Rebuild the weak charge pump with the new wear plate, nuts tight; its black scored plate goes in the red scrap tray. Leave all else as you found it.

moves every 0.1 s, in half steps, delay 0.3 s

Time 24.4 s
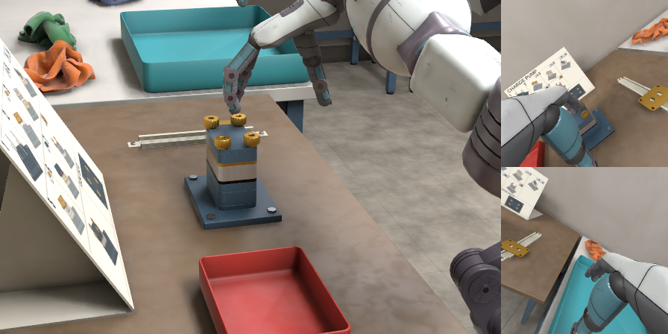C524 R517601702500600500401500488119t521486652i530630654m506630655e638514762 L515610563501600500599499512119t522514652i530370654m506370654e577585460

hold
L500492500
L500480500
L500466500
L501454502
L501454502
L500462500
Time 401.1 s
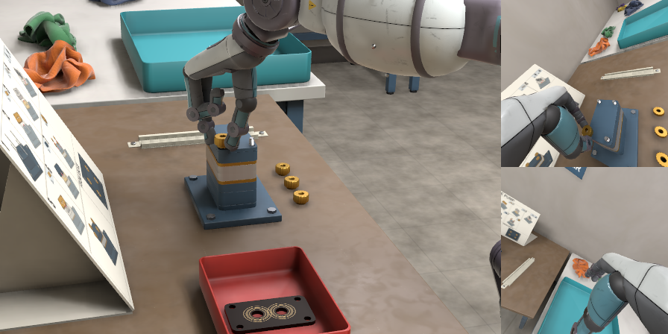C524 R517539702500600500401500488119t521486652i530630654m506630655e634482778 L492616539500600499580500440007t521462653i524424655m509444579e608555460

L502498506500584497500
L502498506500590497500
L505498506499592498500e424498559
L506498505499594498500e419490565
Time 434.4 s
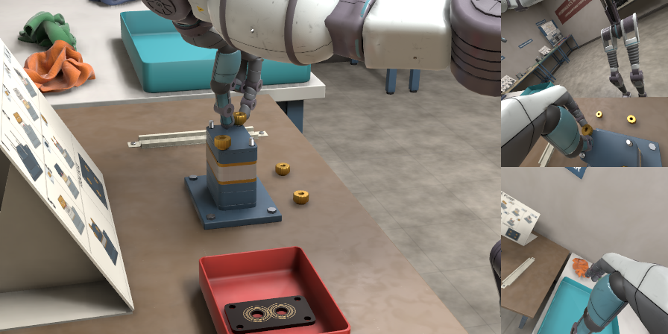C524 R517539702500600500401500488119t521486652i530630654m506630655e633482778 L498616563499600501441500420010t522463653i523420654m509444579e576565493

L498500501499490498500i500498500m500500501
L500500500500470500500t500503500m500501505
L502500499500450500500t500502500m500501507
L504502495500436500500m500501508
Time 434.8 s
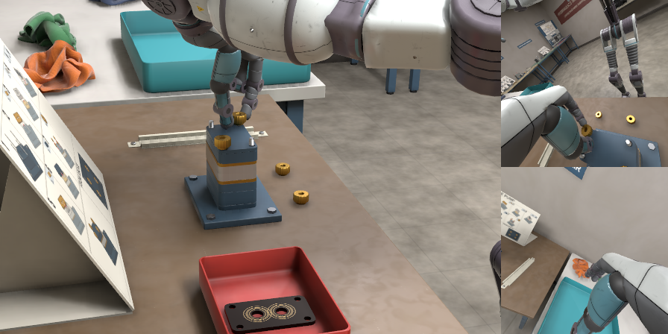C524 R517538702500600500401500488119t521486652i530630654m506630655e634482778 L498616564500600500443500418014t522465653i523417655m509444579e576565493

L502500496501428502500m500501506e558512445
L502500496501424502500m500501504
L500498497501424502500m500500503
L500500497502426503500m499500503
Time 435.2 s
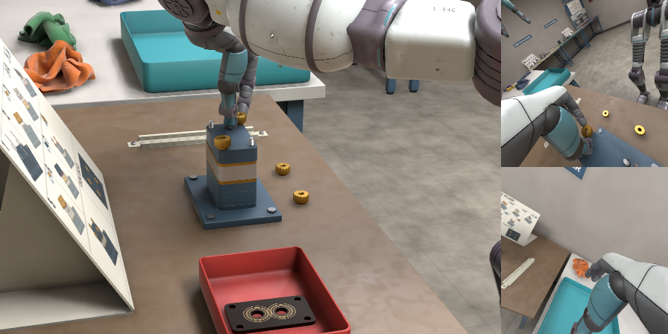C524 R517538702500600500401500488119t521486652i530630654m506630655e634482778 L498616563500600499481499402015t522467653i523417655m509446588e585568484

L500500497502426503500
L499500496502426503500
L500498497502426503500m500499501
L500498497500426503500
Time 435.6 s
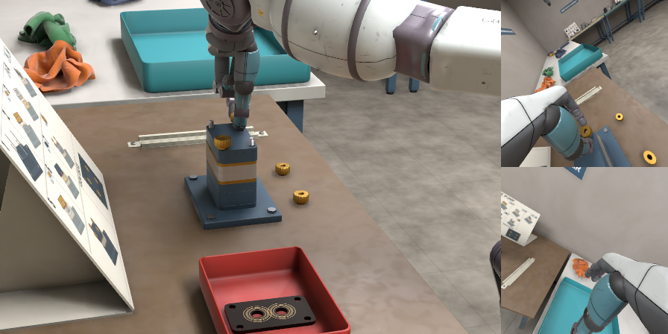C524 R517539702500600499401500488119t521486652i530630654m506630655e634482778 L498616563501600499533499406015t522467653i523417655m508446592e596570475

L502500499500426503500
L500500497500426503500
L500500497500426503500
L500498497500426503500
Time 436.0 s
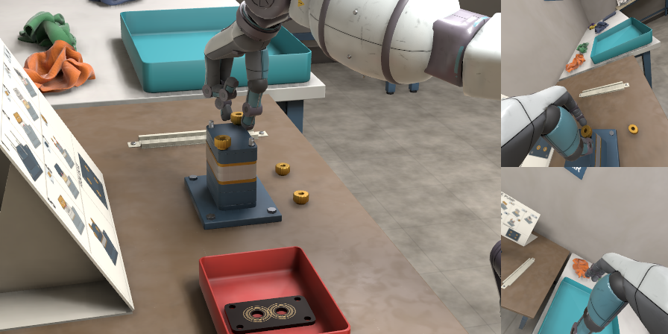C524 R517538702500600500401500488119t521486652i530630654m506630655e634482778 L498616562501600499576499435015t522467653i523417655m508446593e603572472

L502498499500426503500e496534528
L502500499498424501500
L502500499498424501500
L503500500497426500500
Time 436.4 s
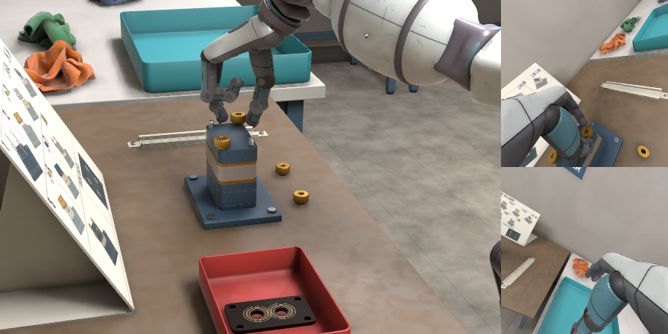C524 R517538702500600500401500488119t521486652i530630654m506630655e634482778 L498616562501600501597499476015t522467653i523417655m508446593e605577474

L503500500496426501500t500497500i500502500e464536561
L501500502496426501500t499495500i500504500
L503500500497428500500
L501498502497434500500t500501500i500504500
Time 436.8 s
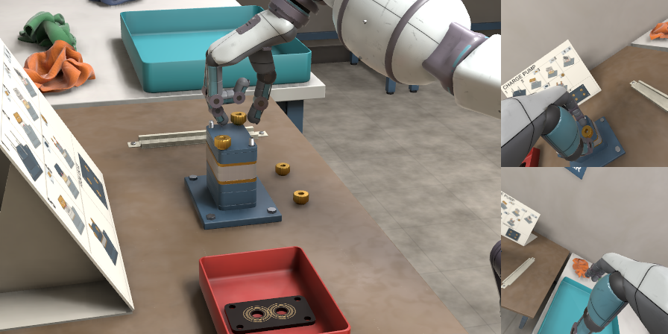C524 R517538702500600500401500488119t521486652i530630654m506630655e633482778 L499616561501600502596499528015t522467653i523417655m508446593e602585482

L501500502496446498500i500504501e466516557
L501500502496470498500i500504501
L499500498497496500500t500498500i500501500
L499502498497524500500t501491498i501507497m500500498
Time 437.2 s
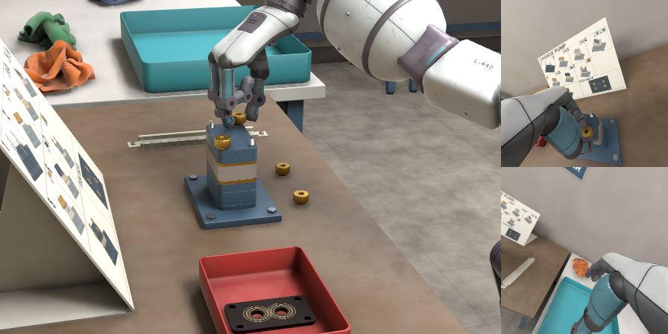C524 R517538702500600500401500488119t521486652i530630654m506630655e634482778 L500616562500600502569499572012t521466653i523422655m508445593e594592498

L499500498497548500500t501485496i502512495m500501496
L498500497500570500500t502483496i503515495
L496498498502586499500t501484496m500500496e542456414
L496498498503594500500m500500496
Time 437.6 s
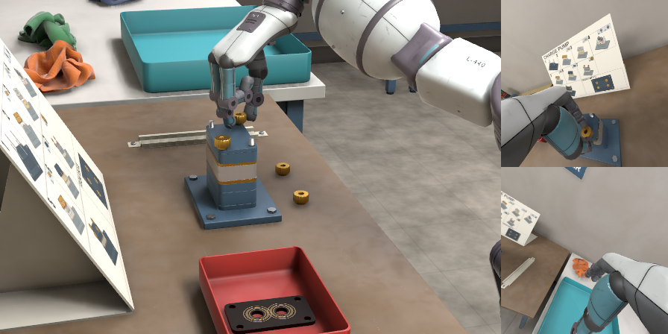C524 R517538702500600500401500488119t521486652i530630654m506630655e634482778 L499616562501600499578500563009t522464653i524424654m508446591e594591495

L496498501503596500500m500500496
L497498500503596500500m500500496
L497498500503594500500e521446443
L498498501504590499500m500500496
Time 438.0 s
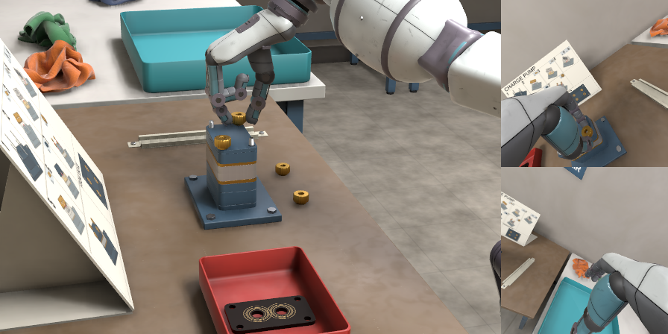C524 R517538702500600500401500488119t521486652i530630654m506630655e634482778 L499616562501600498599499513008t522464653i525425655m508446586e600584483

L498498501504588499500e494444466
L498498501504586499500m500499497
L498498501504584499500
L500498503503584498500
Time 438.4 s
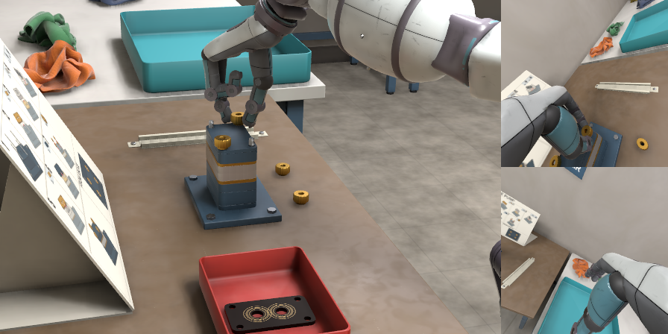C524 R517539702500600500401500488119t521486652i530630654m506630655e634482778 L498616562500600498582499443007t521463653i524424655m509446581e603571471

L500498503503586498500
L500498503502588499500
L502498503500592497500
L502498503500594497500
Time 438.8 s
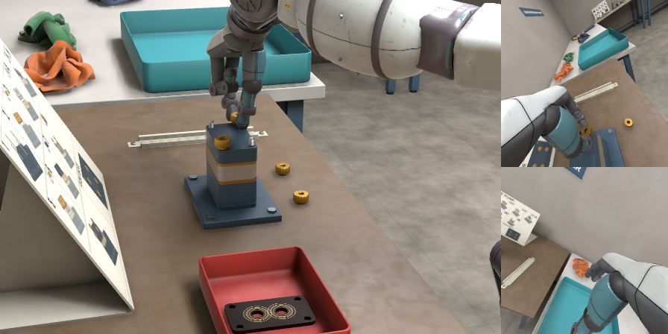C524 R517538702500600500401500488119t521486652i530630654m506630655e634482778 L498616563499600499536499407008t521463653i524424655m508445579e596566473

L502498503500594497500t503486496m500499499e423480564
L502498503498584497500t502493498i501507498
L504498502496568498500t501500500i500499500m500501500
L503498500496542498500t499500500m500501501
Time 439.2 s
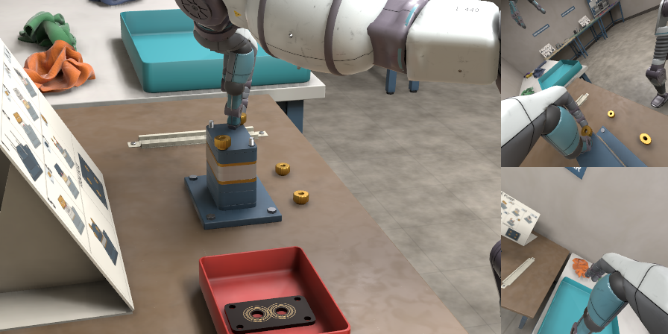C524 R517539702500600500401500488119t521486652i530630654m506630655e633481778 L498616563499600501471501404008t521462653i524424655m508444579e583565484

L502498499499518498500t499500500i500499500
L500498500499504498500
Lt500501500i500499500
L500500500t501504500i500496500
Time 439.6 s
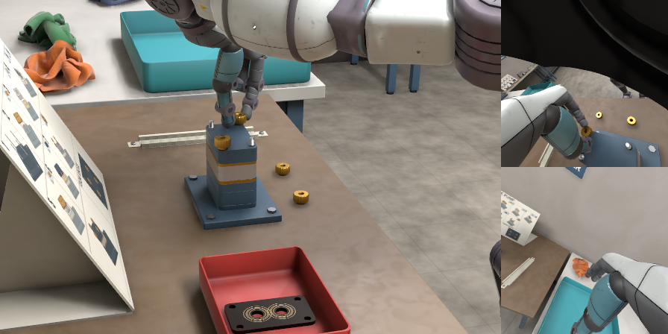C524 R517539702500600500401500488119t521486652i530630654m506630655e633481778 L499616563499600501441500419011t521465653i524422655m509445579e576563491

hold
Lt500502500i499497500m500500503
L500500500500486500500t500499500m500501507
L500500500500464500500t500499500m500501509
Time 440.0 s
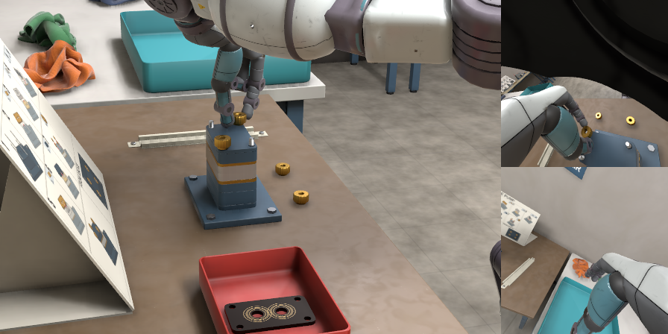C524 R517538702500600500401500488119t521486652i530630654m506630655e634482778 L499616563500600500441500419014t521467653i524419655m509445580e576562492

L499500498500444500500m500502505e541510455
L499500498501432502500m500501504
L499500496501426502500m500500503
L499500498501426502500
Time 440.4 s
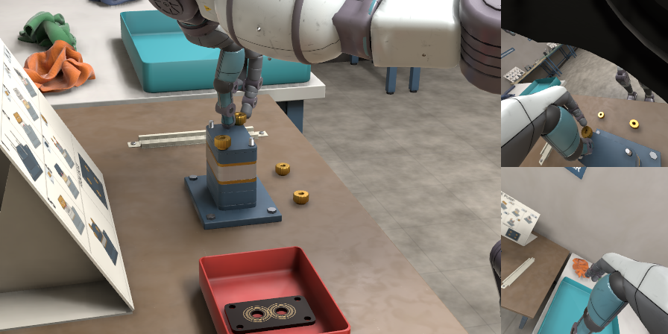C524 R517539702500600500401500488119t521486652i530630654m506630655e634482778 L499616563500600500455500411015t521467653i523417655m509446588e578563489

L499498498501426502500m500499502
L499500498501426502500m500499502e556500454
L498500497502426503500
L500498497502426503500
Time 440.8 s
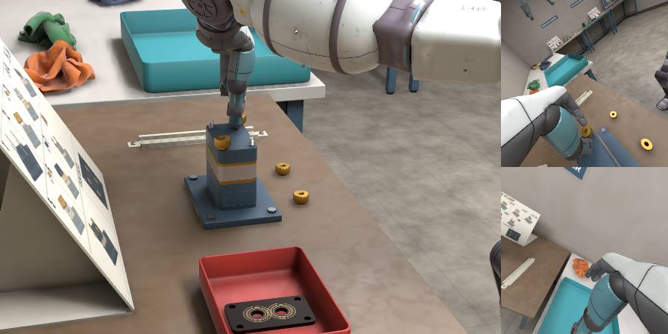C524 R517538702500600500401500488119t521486652i530630654m506630655e634482778 L498616563501600499504499400015t521467653i523417655m509447591e588565479

L503502498501426502500
L502500499500426503500
L500498500501426504500
L502500499501426504500
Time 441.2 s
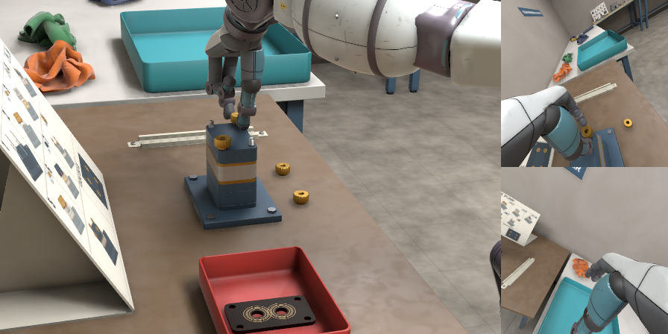C524 R517539702500600500401500488119t521486652i530630654m506630655e634482778 L498616562501600499560499420015t521467653i523417655m509446592e599566470

L500500497500424503500
L502500499498424501500
L502500499498426501500e488534530
L500498500498426501500
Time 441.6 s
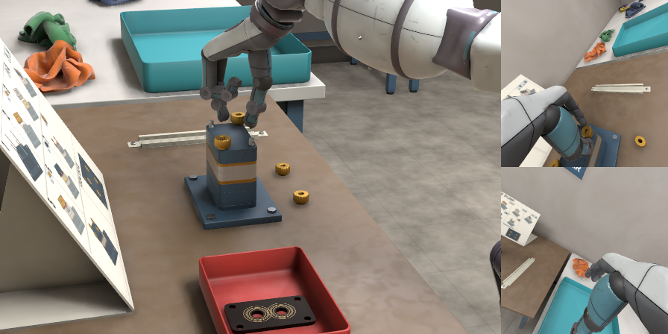C524 R517538702500600500401500488119t521486652i530630654m506630655e634482778 L498616562501600500592499461015t521467653i523417655m509446592e603571470

L500500500498426501500
L502500503498426501500i499501500
L504500502496426501500t500496500i500504500e462534562
L503500500496426501500t500495500i500506500
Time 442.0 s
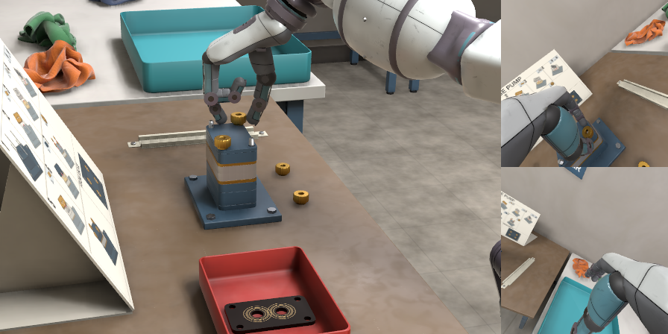C524 R517539702500600500401500488119t521486652i530630654m506630655e633482778 L498616562501600501600499506015t521467653i523417655m509446593e602576475

L501500502497428500500t501495500i501506500
L502502503496434498500t501500500i501506500
L501500502496454498500i501506500e468516550
Lt502494499i501505499
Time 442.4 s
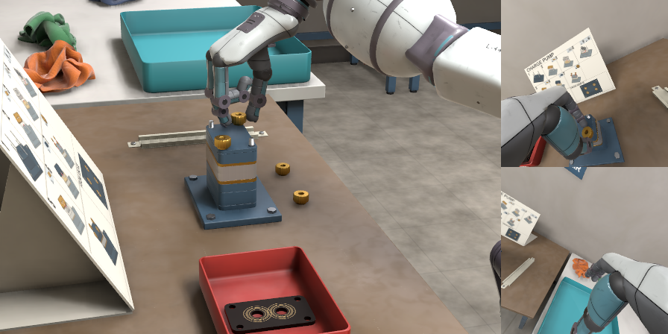C524 R517538702500600500401500488119t521486652i530630654m506630655e633481778 L499616561500600502580499560010t520465654i523423655m509446593e594586490

L500500500497506500500t501487497i501511496m500500497
L500500500497528500500t502481495i502515494m500501496
L499500498500554500500t502487497i502511496m500500496
L497500500500578500500t501489497i501509497m500500496e538460425
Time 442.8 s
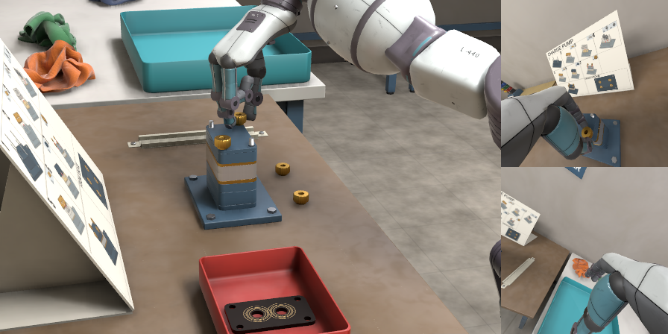C524 R517539702500600500401500488119t521486652i530630654m506630655e633482778 L499616562500600500568500573009t521465653i524425655m509446592e591588496

L496500498500590500500t502488497i502511497m500500496
L496500498502594499500t501486496i502513496m500500496
L497500500504596499500t501484496i502515495m500500496e540450428
L496498501504596499500t501483496i503516495m500500496
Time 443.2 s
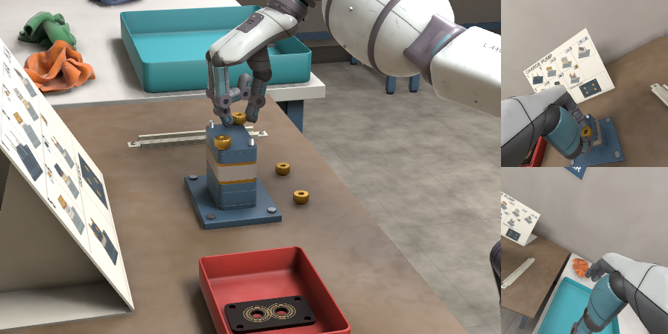C524 R517538702500600500401500488119t521486652i530630654m506630655e634482778 L499616562501600498595500533008t521464653i524424655m509446586e597581483

L496498501504594499500m500500496
L497498502504590499500m500499497e506450465
L498498501506586501500m500499498e492446473
L498498501504582499500
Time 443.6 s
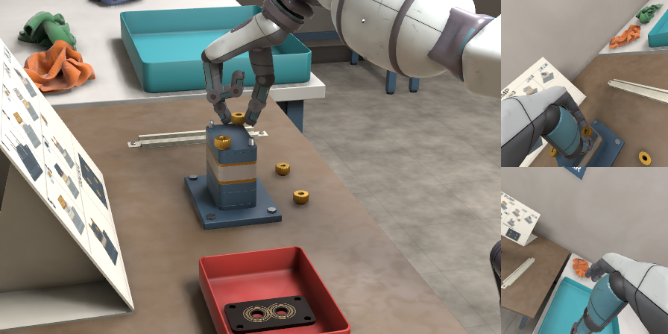C524 R517538702500600500401500488119t521486652i530630654m506630655e634482778 L498616562501600498594498466008t521464653i524425655m509446581e602571471

L498500501504580499500
L497500502502580499500
L500498503502582499500
L500500503500586497500
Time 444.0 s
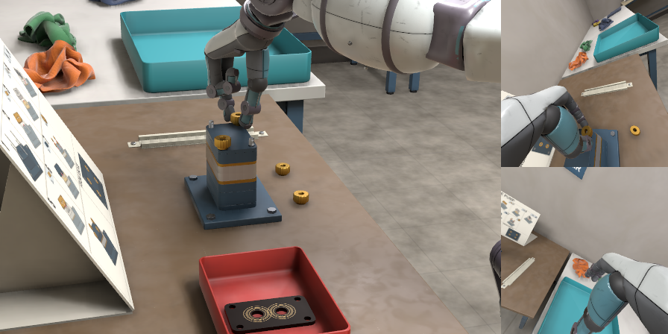C524 R517538702500600500401500488119t521486652i530630654m506630655e634482778 L498616562500600499560499420008t521463653i525424655m509445579e599563469

L500500503500592497500
L501498504500594497500e428490561
L501498504500594497500t502486496i502515495m500499499
L502498503499584498500t501493498i501507498
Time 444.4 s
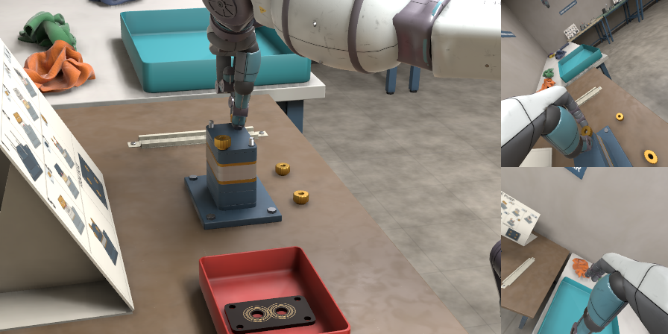C524 R517538702500600500401500488119t521486652i530630654m506630655e634482778 L498616563499600499511499401008t521463653i525424655m509445579e592563474

L501498502499568498500t500499500i500499500m500501500
L501498502498542497500t499500500m500501501
Lt500501500
Li500499500
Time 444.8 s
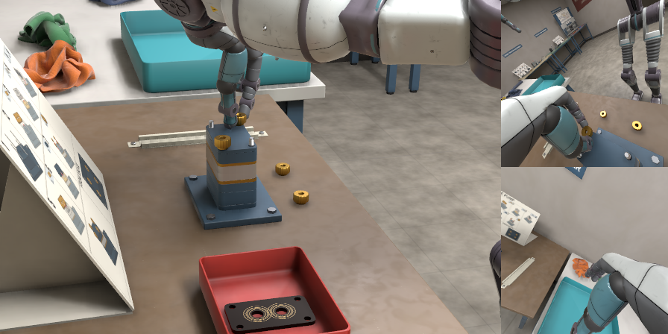C524 R517539702500600500401500488119t521486652i530630654m506630655e634482778 L499616563498600501452500413009t521464653i525423655m509444578e579561486

Lt500501500i500498500
L500500500t500504500i499494500m500500502
Lt500504499m500501507
Lt501502499m500500507
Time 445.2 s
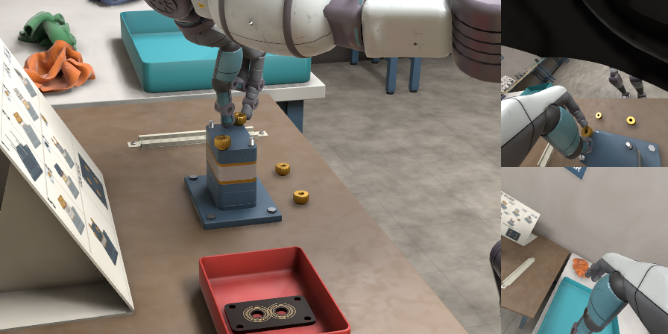C524 R517538702500600500401500488119t521486652i530630654m506630655e634482778 L499616563500600500441500419012t521466654i524422655m509445579e575560490

Lt500499500i499500500m500500508
L500500500500484500500m500500507
L499500498500462500500m500501504e527502469
L500502497500442500500m500500503
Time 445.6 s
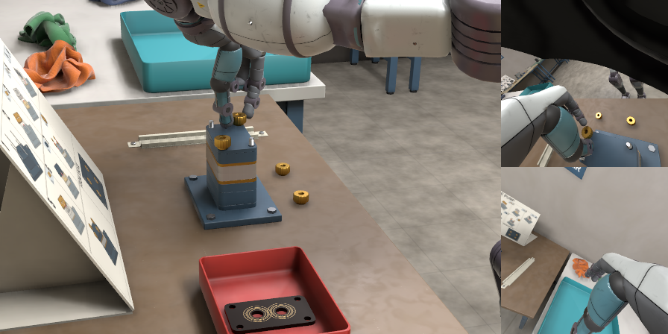C524 R517539702500600500401500488119t521486652i530630654m506630655e634482778 L499616564500600500441500419017t521469653i523416655m509445587e575560490

L500500497501432502500
L500500497501426502500
L498498497501426502500e560504446
L499498498502426503500
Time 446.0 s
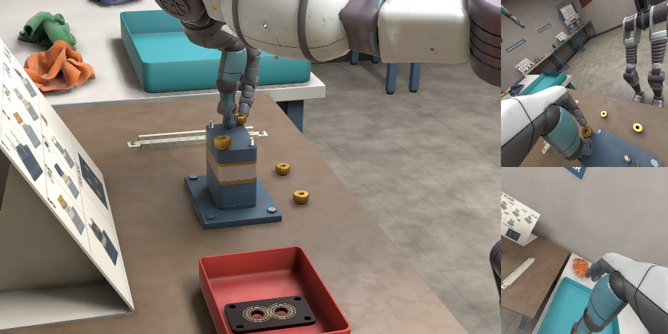C524 R517539702500600500401500488119t521486652i530630654m506630655e634482778 L498616563500600499473499404015t521467653i523417655m509446592e582561483

L499500498502426503500
L500500497502426503500
L500500497501426502500
L500500497501426502500
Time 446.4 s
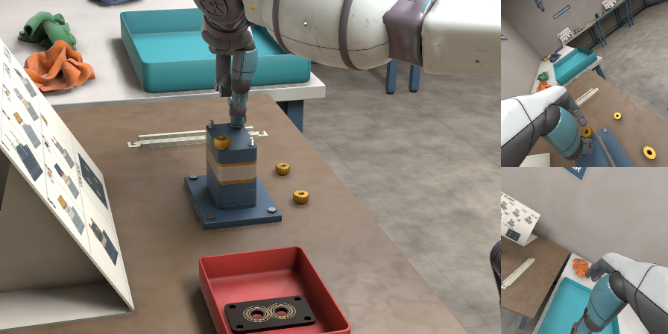C524 R517538702500600500401500488119t521486652i530630654m506630655e634482778 L498616563500600499519499402015t521467653i523417655m509446593e590562476

L502500499502426503500e530502480
L502500499501424504500
L502498499500426503500
L502498499500426503500
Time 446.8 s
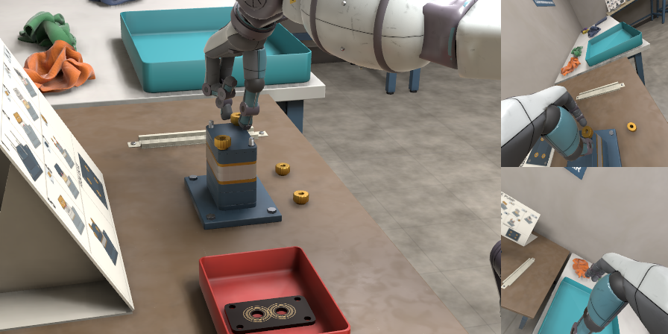C524 R517538702500600500401500488119t521486652i530630654m506630655e634482778 L498616562501600500570499429015t521467653i523417655m509446593e600562468

L502500499498426501500
L502500499498424501500
L502498499498424501500
L503500500498426501500e472534545
